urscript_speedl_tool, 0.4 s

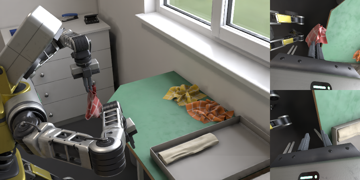R -72 810 947, 18 97 18, 88 -24 40, 40. L -232 672 1182, 4 100 2, 93 -5 36, 4. Base. Camera 875, -3 50 86, 100 5 0

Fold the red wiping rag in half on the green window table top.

speedl(in_tool([0.000, 0.000, 0.000, 0.00, 0.00, 0.00]), a=5) # right
rq_move(163) # right
speedl(in_tool([0.003, 0.021, -0.013, 0.00, 0.01, 0.49]), a=5) # left
rq_move(242) # left
set_base([0.000, 0.000, 0.000])
